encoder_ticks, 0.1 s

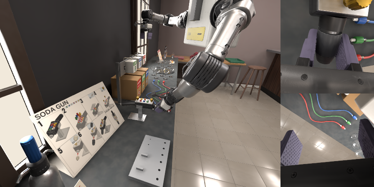R joints 25 93 -17 134 -83 91 16, 326 -402 510, 4 3 -100, 47 -88 -1, 94. L joints 53 40 -125 112 -18 -40 -68, 307 114 103, 40 -49 -78, -45 -84 30, 33. Torso joints 637. Base. Camera 517 824 549, -11 -90 -42, -99 11 1
2332,3105,1856,3577,1107,3082,2225,94,2653,2501,621,3320,1847,1590,1276,33,637,0,0,2048

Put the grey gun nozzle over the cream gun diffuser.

2332,3105,1856,3577,1107,3082,2225,94,2653,2501,622,3320,1847,1590,1276,44,637,0,0,2048
